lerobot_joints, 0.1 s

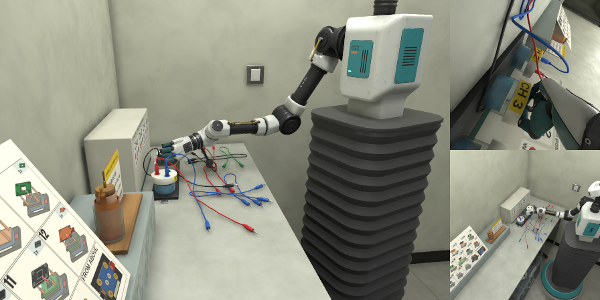R joints 12 21 81 60 -17 -119, 620 -385 89, 84 -49 -25, 51 86 3, 3, tips 17 33 106, 18 58 109, 7 45 63, -11 44 56, -23 42 51. Torso joints 452. Base. Camera 897 735 512, -42 -85 -33, -90 45 0
{"j1.pos": 12.2, "j2.pos": 21.4, "j3.pos": 80.5, "j4.pos": 59.5, "j5.pos": -17.5, "j6.pos": -119.2, "grip.pos": 3, "thumb_x.pos": 16.9, "thumb_y.pos": 33.2, "thumb_z.pos": 106.4, "index_x.pos": 18.2, "index_y.pos": 58.0, "index_z.pos": 109.0, "middle_x.pos": 6.8, "middle_y.pos": 44.9, "middle_z.pos": 62.6, "ring_x.pos": -10.6, "ring_y.pos": 43.6, "ring_z.pos": 56.0, "little_x.pos": -22.6, "little_y.pos": 42.2, "little_z.pos": 50.8, "t1.pos": 452.1, "forward.pos": 0.0, "left.pos": 0.0, "turn_left.pos": 0.0}

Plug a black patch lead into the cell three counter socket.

{"j1.pos": 12.2, "j2.pos": 21.5, "j3.pos": 80.5, "j4.pos": 59.6, "j5.pos": -17.5, "j6.pos": -119.3, "grip.pos": 12, "thumb_x.pos": 17.9, "thumb_y.pos": 28.2, "thumb_z.pos": 106.4, "index_x.pos": 17.2, "index_y.pos": 66.0, "index_z.pos": 107.0, "middle_x.pos": 6.8, "middle_y.pos": 43.0, "middle_z.pos": 69.6, "ring_x.pos": -10.6, "ring_y.pos": 41.6, "ring_z.pos": 62.0, "little_x.pos": -21.6, "little_y.pos": 40.2, "little_z.pos": 55.8, "t1.pos": 452.1, "forward.pos": 0.0, "left.pos": -0.2, "turn_left.pos": 0.0}
